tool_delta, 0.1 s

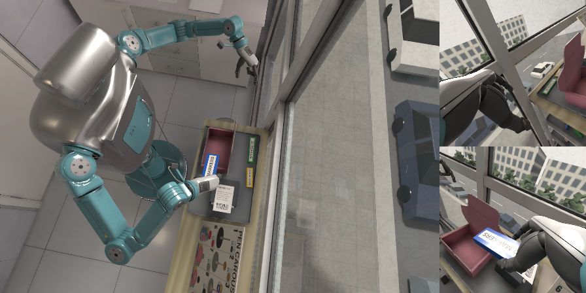R -18 852 184, -1 91 42, 100 -1 5, 30, tips 15 16 124, 15 77 125, 6 45 63. L 145 863 632, -2 92 -39, -82 21 53, 52, tips 16 -1 124, 15 -93 125, 6 -43 74. Base. Camera 1082, 3 94 33, 100 -3 0

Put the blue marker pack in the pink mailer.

R527498548500495502485t501512498i501488498m500500500 L500500500500500500499t500500500i500500500m500500499 B500500500
